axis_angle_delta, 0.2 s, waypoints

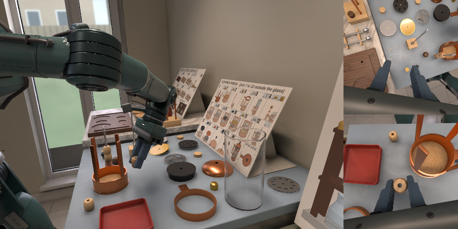R 418 -92 91, -49 -14 -86, -27 96 0, 24. L 367 283 310, 37 -21 -91, -50 -87 0, 38. Base. Camera 367 -678 367, 26 93 -24, 96 -29 -6

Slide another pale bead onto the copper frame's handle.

right position: 1.1 4.3 2.4; rotation: -0.01 -0.91 -0.42 0.2; gripper: 1.7
left position: 0.0 0.0 0.0
base: 0.0 0.0 0.0
